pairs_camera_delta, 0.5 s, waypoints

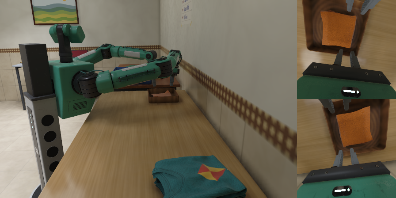R 167 -111 1619, -9 95 30, -4 -30 95, 24. L 43 -107 1619, 12 95 29, 4 29 -96, 24. Base. Camera 497, -2 -96 -29

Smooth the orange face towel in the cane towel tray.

R: position x=-6 y=+23 z=+11 rotation rx=+0.0 ry=+0.0 rz=+0.2 grip=-10 | L: position x=+7 y=+23 z=+8 rotation rx=+0.0 ry=-0.1 rz=+0.2 grip=-10 | base forward=+0 left=+0 turn_left=+0.0
